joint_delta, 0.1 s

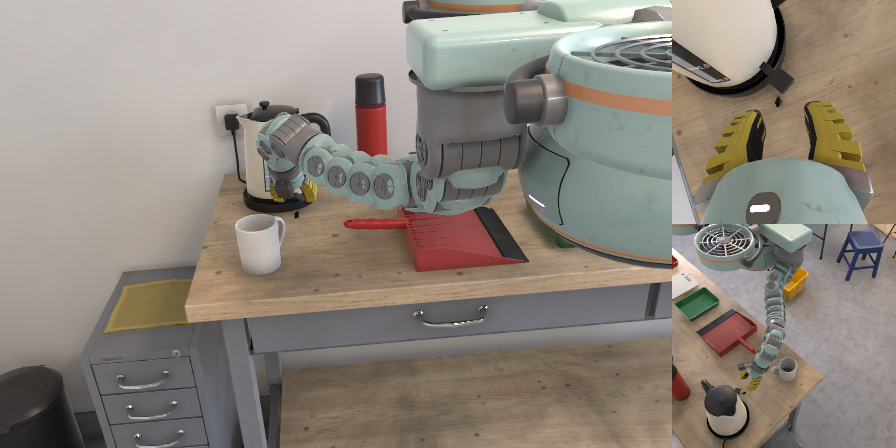R joints 84 23 -23 9 -43 -30 -129, 494 -497 72, -12 -54 -83, -98 21 0, 43. Torso joints 616. Camera 436 721 593, -2 -90 -44, -100 5 -7

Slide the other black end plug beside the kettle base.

R499501500501502499499499 T493
